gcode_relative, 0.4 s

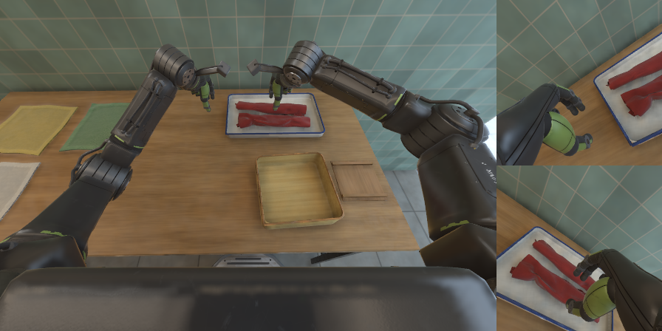R 603 -91 147, 7 6 -100, 100 1 7, 40, tips 15 19 124, 24 74 125, 6 74 125, -10 41 66, -21 39 59. L 605 129 141, 8 -6 -99, -100 -2 -8, 40, tips 15 -19 124, 24 -74 125, 6 -75 125, -10 -40 66, -22 -39 60. Base. Head 0 57. Camera 95 -3 540, 54 0 -84, 0 -100 0

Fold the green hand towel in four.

T1 G91 G1 X0.1 Y0.3 Z-0.1 A0.0 B0.0 C0.0 S40.0
T2 G91 G1 X0.1 Y0.3 Z-0.1 A0.0 B0.0 C0.0 S40.1
M100 (base) -0.4 103.6 0.1
